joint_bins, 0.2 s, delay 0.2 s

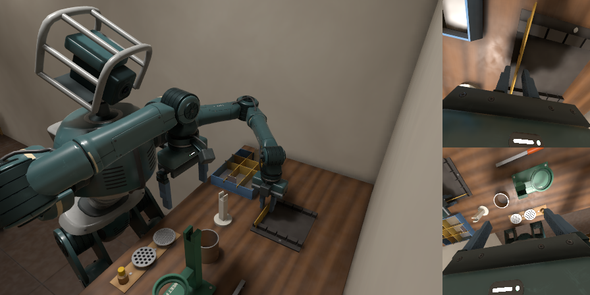R joints 123 19 -87 99 -57 98 -97, 352 -19 307, 0 0 -100, 0 -100 0, 110. L joints 83 69 -92 113 -95 84 139, 404 317 41, -1 0 -100, 100 8 -1, 25. Torso joints 324. Base. Camera 739 -400 741, -51 69 -51, 80 60 1

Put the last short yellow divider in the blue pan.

128 128 128 128 128 128 128 255 128 128 128 128 128 128 128 0 128 128 128 128
